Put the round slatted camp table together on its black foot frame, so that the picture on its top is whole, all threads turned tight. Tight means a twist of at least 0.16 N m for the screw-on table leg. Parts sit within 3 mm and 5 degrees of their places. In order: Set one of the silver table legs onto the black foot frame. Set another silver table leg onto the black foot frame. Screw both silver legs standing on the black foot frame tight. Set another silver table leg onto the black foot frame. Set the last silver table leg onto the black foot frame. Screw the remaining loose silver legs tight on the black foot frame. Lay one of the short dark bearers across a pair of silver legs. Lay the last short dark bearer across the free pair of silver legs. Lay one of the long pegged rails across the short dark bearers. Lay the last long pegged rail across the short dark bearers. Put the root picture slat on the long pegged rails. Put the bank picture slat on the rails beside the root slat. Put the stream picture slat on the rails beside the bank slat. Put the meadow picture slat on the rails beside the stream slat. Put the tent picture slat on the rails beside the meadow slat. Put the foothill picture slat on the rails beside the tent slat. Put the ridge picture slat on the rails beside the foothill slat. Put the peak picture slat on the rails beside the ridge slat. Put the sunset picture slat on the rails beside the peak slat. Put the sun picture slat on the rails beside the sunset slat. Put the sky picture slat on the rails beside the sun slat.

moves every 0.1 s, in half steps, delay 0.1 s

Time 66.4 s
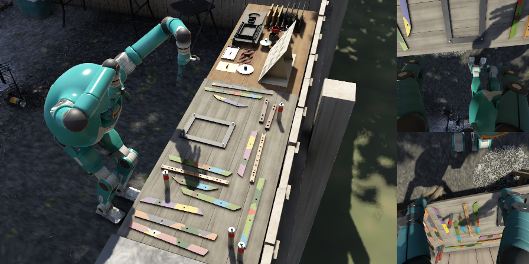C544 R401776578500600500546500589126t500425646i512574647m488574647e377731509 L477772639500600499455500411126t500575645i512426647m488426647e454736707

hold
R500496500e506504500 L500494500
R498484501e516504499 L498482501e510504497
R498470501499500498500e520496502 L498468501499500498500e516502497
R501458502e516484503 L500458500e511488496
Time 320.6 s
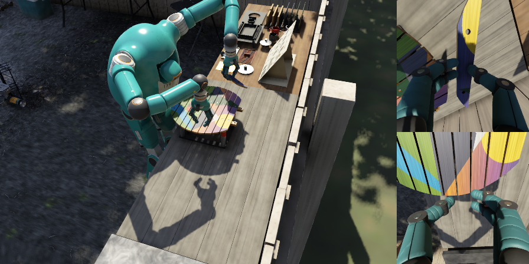C544 R494797577501600500594499466028t500477645i512522647m488522647e431742537 L539799676506600504587493549015t500517644i512485645m488485645e536713743

L505502455501586497500e511500465
L504502453500586496500e511502468
L504500453498586497500e509504473
L503500456498586497500e508506474
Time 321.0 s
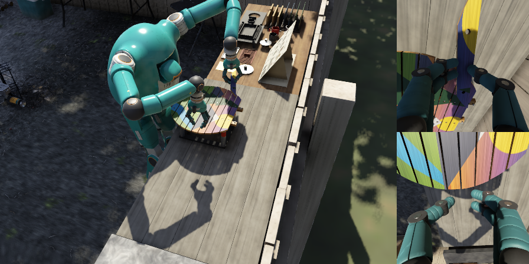C544 R491797575500600500594500466028t500477645i512522647m488522647e428741537 L540799666510600500599490486015t500517644i512485645m488485645e539713735

L505498455496584498500e506506475
L505500455496586498500e505504478
L505502455496586498500e507512477
L504500453496586498500i500519492m500518493e509514476
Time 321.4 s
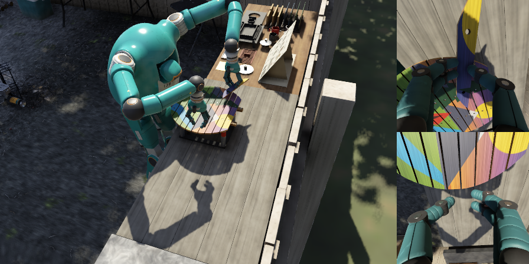C544 R491797575500600500594500466028t500477645i512522647m488522647e428741537 L541799656509599492569488429015t500517644i512485645m488485645e540715730

L504500453496586500500e509514476
L505500455496586500500e509518473
L507496454495586499500e507516470
L505502455496586500500
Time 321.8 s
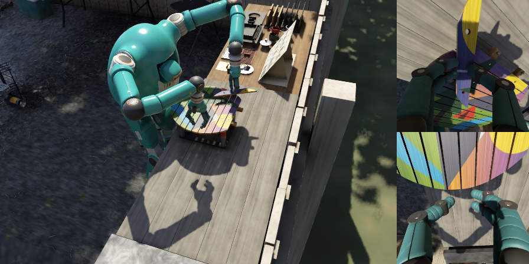C544 R491797575500600500594500467028t500477645i512522647m488522647e428741536 L543799645502599485512485402015t500517644i512485645m488485645e542718724

L507500454496586500500
L506500452497586502500
L506500452495586503500
L506500452495586503500
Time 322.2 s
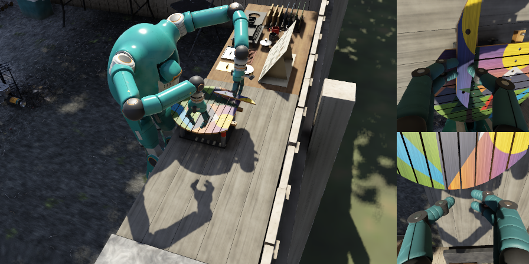C544 R491797575500600500594500466028t500477645i512522647m488522647e428741536 L544799635491598485450483415015t500517644i512485645m488485645e544723715

L506500452497586502500
L506500452497586502500e492522423
L505500450498586504500t500469481e485520418
L505498450498586504500e479520412
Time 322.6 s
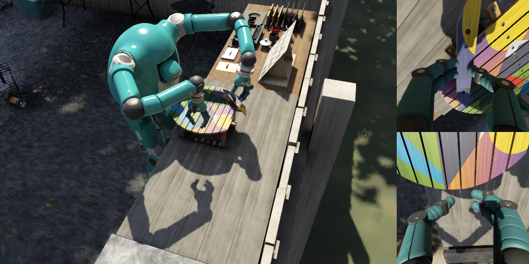C544 R491797575500600500594500466028t500477645i512522647m488522647e428741536 L545799624480598493409479464015t500517644i512485645m488485645e544730701

R498502501 L505504450499582503500e474522408
L506506445499570503500
L505514447499552503500
L503530467499526498500
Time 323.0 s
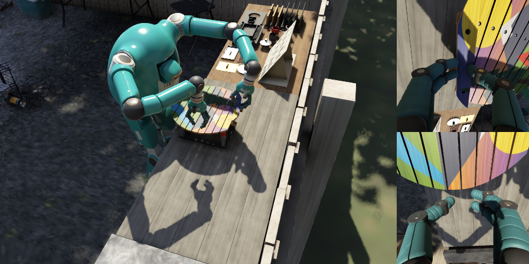C544 R491798575500600500594500467028t500477645i512522647m488522647e428741536 L546800613476597506405476522015t500517644i512484645m488484645e538735680

L503540489
L502526499
L503508501500500500500
hold
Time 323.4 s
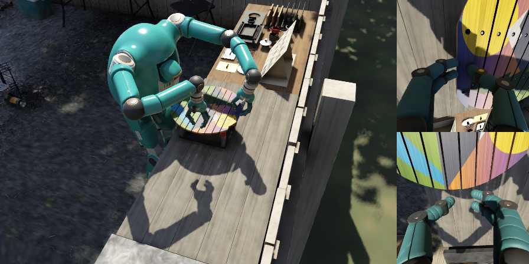C544 R491797575500600500594500466028t500477645i512522647m488522647e428741536 L546806609477597508408476532015t500516644i512484645m488484645e534739673

hold
hold
hold
L500502500501500502500
L502506499502502503500
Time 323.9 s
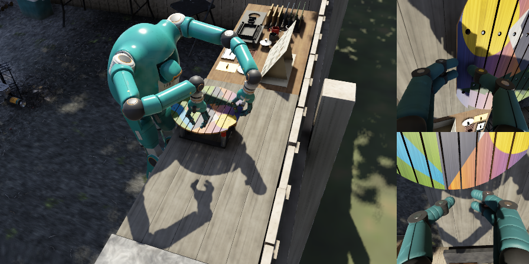C544 R491797575500600500594500466028t500477645i512522647m488522647e428741536 L546806609477597508409476533015t500516644i512484645m488484645e534739673

L502510499
L500510500t500469480i500519493m500517494
L501510502
L501510502
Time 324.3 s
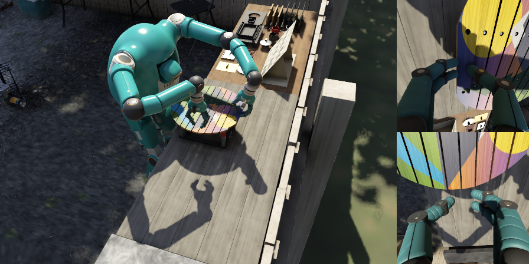C544 R491797575500600500594500466028t500477645i512522647m488522647e428741536 L547808609476597510409474533015t500516644i512484645m488484645e533741671

L500510500
L500510500i500521491m500520492
L500508500
hold
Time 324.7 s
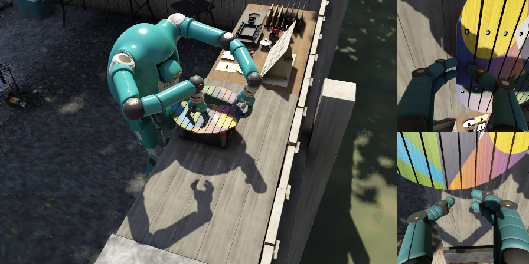C544 R491797575500600500594500466028t500477645i512522647m488522647e428741536 L547810609476597510409474533016t500516643i512483646m488483646e533742671

hold
Lt500479489i500514495m500513495
L500502500t500495498i500503499m500503499
Lt500501500i500499500m500499500
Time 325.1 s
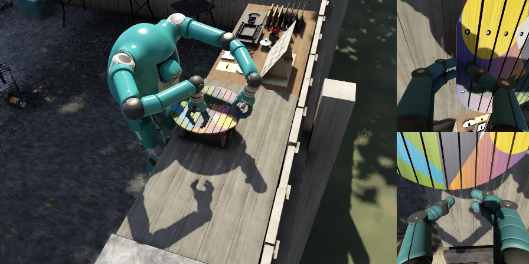C544 R491797575500600500594500466028t500477645i512522647m488522647e428741537 L547810609476597509409474533015t500516644i512484646m488483646e533742671

Lt500502500i500498500m500498500
L500502500t500502500i500498500m500498500
Lm500498500
R497498499t500496500i500504500m500504500 L500498500t500504500i500496500m500496500
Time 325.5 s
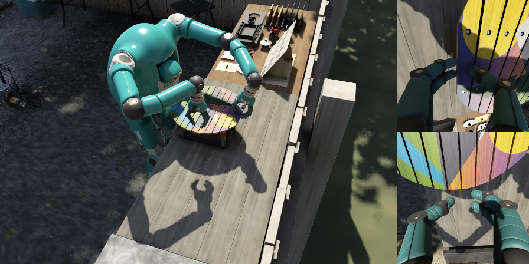C544 R491797575500600500594500466028t500477645i512522647m488522647e428741536 L547810609476597510409474533020t500518643i512481646m488481646e533742671

R480494494t500489500i500511500m500511500 L501476502t500516501i500487500m500487500
R457488487 L504450510t500519502i500487501m500487501
R434480480 L510438536498500497500t500511502
R418476473t500497500 L519438566496500490500
